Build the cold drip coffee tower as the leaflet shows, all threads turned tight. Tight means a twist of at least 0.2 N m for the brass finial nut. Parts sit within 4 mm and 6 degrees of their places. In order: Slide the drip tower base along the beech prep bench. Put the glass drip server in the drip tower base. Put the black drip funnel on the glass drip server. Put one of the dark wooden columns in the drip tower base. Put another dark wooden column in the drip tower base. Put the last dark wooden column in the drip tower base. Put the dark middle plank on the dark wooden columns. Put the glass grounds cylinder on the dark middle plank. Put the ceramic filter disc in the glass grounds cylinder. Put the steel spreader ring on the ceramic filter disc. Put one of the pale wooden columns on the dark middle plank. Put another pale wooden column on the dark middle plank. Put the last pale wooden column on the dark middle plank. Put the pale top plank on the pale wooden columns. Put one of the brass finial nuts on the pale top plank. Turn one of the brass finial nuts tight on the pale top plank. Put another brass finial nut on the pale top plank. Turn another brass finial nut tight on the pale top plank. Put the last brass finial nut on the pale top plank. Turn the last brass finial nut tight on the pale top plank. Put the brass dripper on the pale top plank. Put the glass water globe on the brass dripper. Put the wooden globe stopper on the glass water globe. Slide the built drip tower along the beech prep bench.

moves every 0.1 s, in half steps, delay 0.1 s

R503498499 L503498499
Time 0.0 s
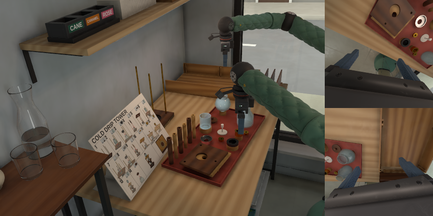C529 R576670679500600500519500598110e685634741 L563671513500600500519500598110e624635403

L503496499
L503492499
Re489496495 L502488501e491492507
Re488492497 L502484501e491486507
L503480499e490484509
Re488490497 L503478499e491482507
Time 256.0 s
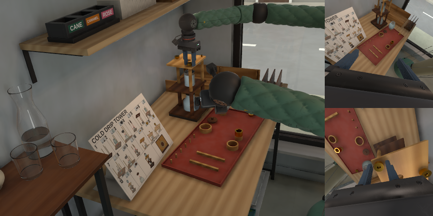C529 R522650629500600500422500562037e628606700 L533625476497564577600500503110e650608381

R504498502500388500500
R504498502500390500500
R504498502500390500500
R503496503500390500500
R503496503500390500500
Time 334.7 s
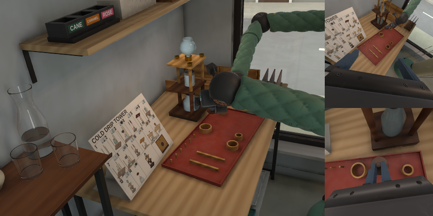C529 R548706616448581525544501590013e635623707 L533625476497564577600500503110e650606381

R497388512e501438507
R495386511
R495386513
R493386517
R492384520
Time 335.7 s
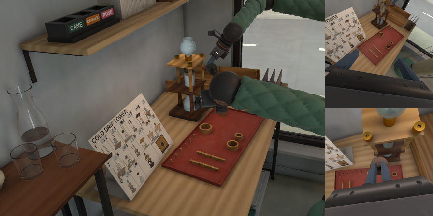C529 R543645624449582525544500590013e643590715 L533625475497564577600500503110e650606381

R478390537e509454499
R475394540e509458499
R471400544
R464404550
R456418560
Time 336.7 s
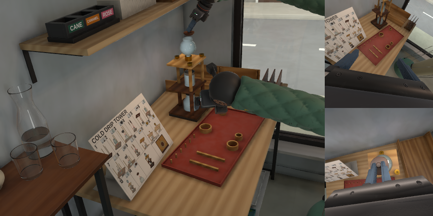C529 R522611649449582525544500590013e648578717 L533625476497564577600500503110e650606381

R499512508
hold
hold
hold
hold
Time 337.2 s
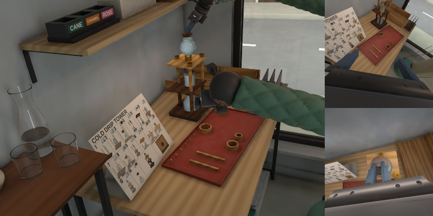C529 R521612650449582526544500590013e648579717 L533625475497564577600500503110e650606381

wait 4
R504496502
hold
R504496502
hold
hold
R504500502
R503504503
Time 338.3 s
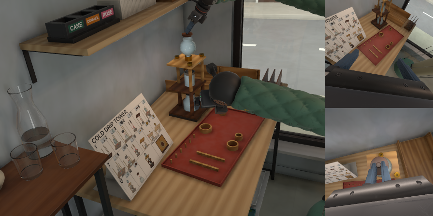C529 R521613650449582526544500590013e648579717 L533625475497564577600500503110e650606381

R505508504
R505508504
R506508502497500501500
R504508502
R504510502
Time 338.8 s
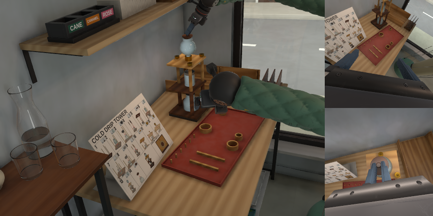C529 R521615650448582525544501590013e648580718 L533625476497564577600500503110e650606381

R504510502
R504510502
R504506502
R504496502
hold
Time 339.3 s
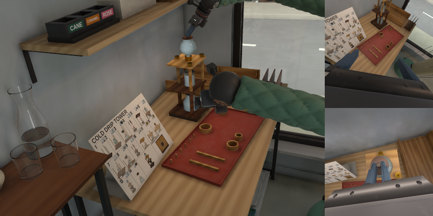C529 R522617650448582525544501590013e648581718 L533625475497564577600500503110e650606381

hold
hold
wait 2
R504498502500500500521
R503498503
hold
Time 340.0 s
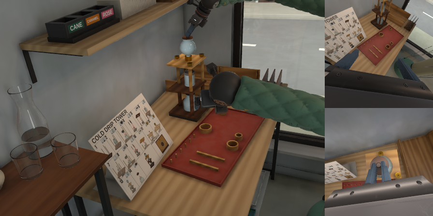C529 R521617650448582525544501590030e648581718 L533625475497564577600500503110e650606381

hold
hold
R512484496
R523466492
R528458490
R526466494
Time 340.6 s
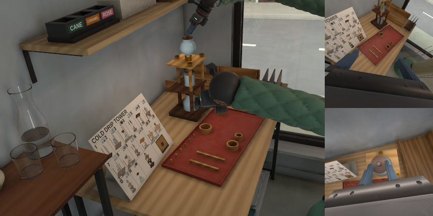C529 R523615649448582525544501590034e649580718 L533625476497564577600500503110e650606381

R526492494
R529522492
R539554490
R548578487
R555594488501496498500
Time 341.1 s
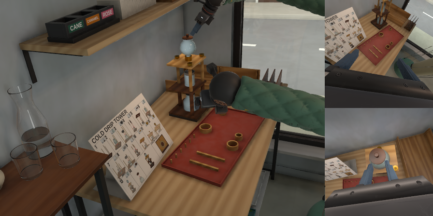C529 R530616647448582525544501590034e651580720 L533625475497564577600500503110e650606381

R552598489501490498500
R550604488499484497500e510548517
R547606491498482495526e512550518
R543606496498480495500e511552515
R538608498498478495500e513556516
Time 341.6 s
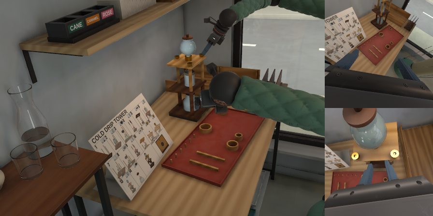C529 R544646643448583519534500594043e658594728 L533625475497564577600500503110e650606381

R532610502498476495500e517554518
R528612505498474495500e515554515
R524608510498474495500e510550508
R521612513498476495500 Le484502508
R516614519500476496500
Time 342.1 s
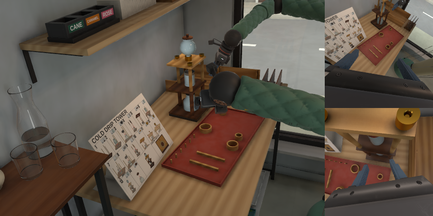C529 R551675644449586506512500599060e664607733 L533625476497564577600500503110e650605381

R511616522500476496500e504548502
R505608524500476496500
R503608529500478496500
R498604536500482496500
R493596543500484496500
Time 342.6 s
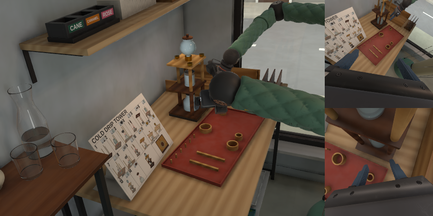C529 R552702649453588497493500600060e666616735 L533625475497564577600500503110e650606381

R490572541501488498500
R490548535500492500500
R493522521
R498508510
hold
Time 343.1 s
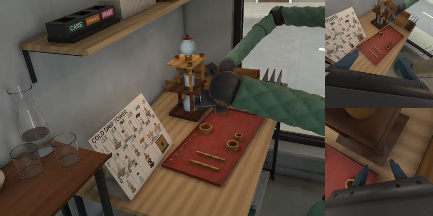C529 R549719658455589493484500599060e667623735 L533625476497564577600500503110e650606381

hold
hold
hold
hold
hold
R502498501
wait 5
R502510501
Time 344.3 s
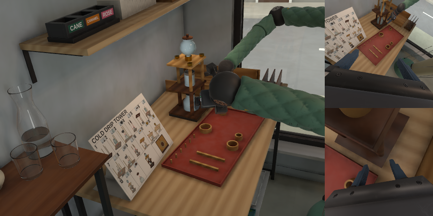C529 R549719658455589493484500599060e667623734 L533625475497564577600500503110e650606381

R500520500
R497528501
R496526500e476510484
R498524499e476508484
R497514497e480512485
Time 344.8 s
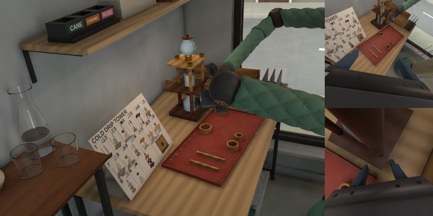C529 R548726658455589493484500599060e666625733 L533625476497564577600500503110e650606381

R496508498
R492500499
R488498497500500500500
R482498492
R474498489
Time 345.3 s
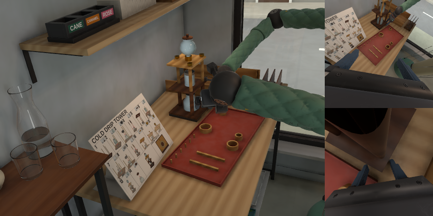C529 R547727657456589493485500599061e664626732 L533625476497564577600500503110e650607381

R463498485
R451498482
R446498478
R451498478
R457498478498498506495
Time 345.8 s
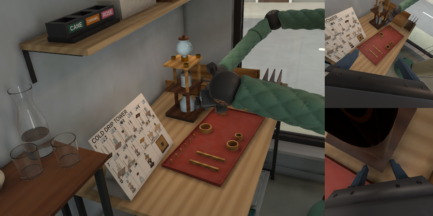C529 R540727655457590494485499599064e657626727 L533625476497564577600500503110e649607381

R459498479
R463498480498496506500
R470498483
hold
hold
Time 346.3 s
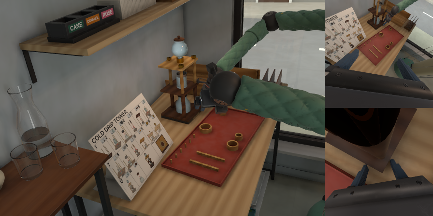C529 R535727653457590495486499599063e653627724 L533625476497564577600500503110e649607381

hold
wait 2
R472496484
R459496479
R444496473
R440498471
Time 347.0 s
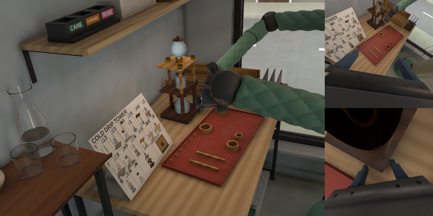C529 R531727651457590495486499599063e650628721 L533625476497564577600500503110e649607381

R449498472
R452496474
R452496474
R452496474
R450496473
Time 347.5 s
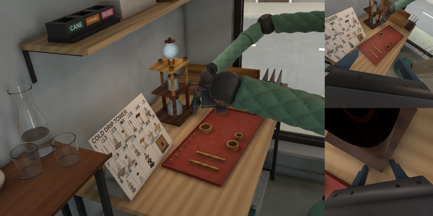C529 R523727647457590495486499599063e644628716 L533625476497564577600500503110e649607381

R450496473
R450496473
R450496473
R450496473
R450496473
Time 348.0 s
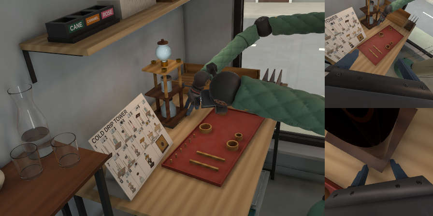C529 R513727643457590495487499599063e638630709 L533625476497564577600500503110e649607381

R452496474
R452496474
R451496471e461514447
R451496471
R451496471
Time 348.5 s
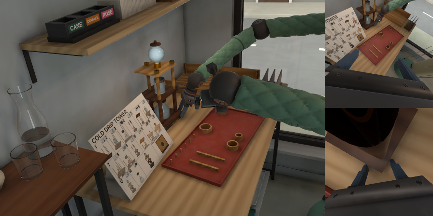C529 R504727639457590495487499599062e631631701 L533625476497564577600500503110e649606381

R454496475
R456496475
R460496477
R469496481
hold
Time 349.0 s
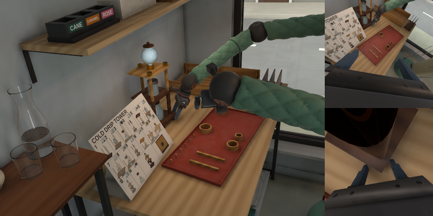C529 R496728636457590495487499599062e626632693 L533625476497564577600500503110e649606381

hold
R510492497
R529484503
R550472503499500502500
R560460505499506502500
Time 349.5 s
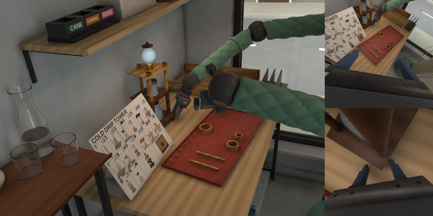C529 R500726635455589494485499599059e629630698 L532626475497564577600500504110e650606381

R542466504
R518488503
hold
R500502500
hold
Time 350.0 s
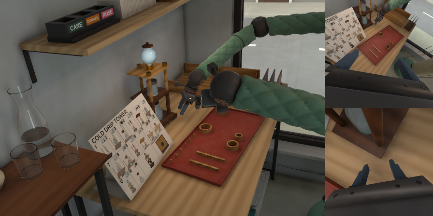C529 R505722636454589495488500599059e632628702 L533625476497564577600500503110e650606381

R504496502
hold
R506494502500500500522
R516488502
R530476506500502500500
